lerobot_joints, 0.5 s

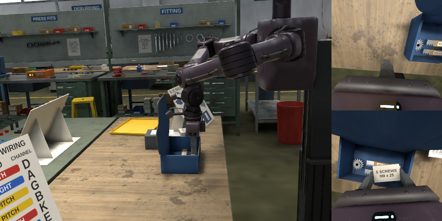R joints 86 28 -107 107 -66 -22 152, 455 -57 132, 25 6 -97, 24 -97 0, 69. L joints 84 54 -101 113 -76 -10 148, 408 217 137, 0 0 -100, 0 -100 0, 0. Torso joints 897. Base. Camera 354 1417 575, 12 -97 -23, -99 -12 -5
{"right_j1.pos": 86.1, "right_j2.pos": 27.7, "right_j3.pos": -106.5, "right_j4.pos": 106.6, "right_j5.pos": -66.4, "right_j6.pos": -22.0, "right_j7.pos": 152.4, "right_grip.pos": 63, "left_j1.pos": 83.8, "left_j2.pos": 53.6, "left_j3.pos": -101.5, "left_j4.pos": 113.2, "left_j5.pos": -75.9, "left_j6.pos": -10.2, "left_j7.pos": 148.5, "left_grip.pos": 0, "t1.pos": 896.6, "forward.pos": 0.0, "left.pos": 0.0, "turn_left.pos": 0.0}

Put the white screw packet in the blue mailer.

{"right_j1.pos": 82.7, "right_j2.pos": 24.5, "right_j3.pos": -106.0, "right_j4.pos": 95.7, "right_j5.pos": -65.4, "right_j6.pos": -22.6, "right_j7.pos": 156.7, "right_grip.pos": 54, "left_j1.pos": 83.8, "left_j2.pos": 53.6, "left_j3.pos": -101.5, "left_j4.pos": 113.2, "left_j5.pos": -75.9, "left_j6.pos": -10.2, "left_j7.pos": 148.5, "left_grip.pos": 0, "t1.pos": 896.6, "forward.pos": -0.1, "left.pos": -0.2, "turn_left.pos": 0.0}
